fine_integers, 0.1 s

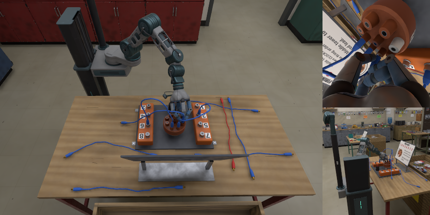R 515 -559 160, 13 -76 -64, 98 21 -5, 10, tips 0 -13 159, -15 0 130, 0 15 158, 23 0 97. Base. Camera 390 -1143 990, 1 62 -78, 100 -1 0
51532,-55939,15994,14810,18739,-7492,959,0,-1320,15889,-1479,0,12968,0,1539,15760,2270,0,9704,0,0,0

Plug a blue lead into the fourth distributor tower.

51525,-55934,15899,14820,18780,-7478,0,0,148,15123,-1723,0,12715,0,-313,14756,2346,0,9936,0,-1,-1
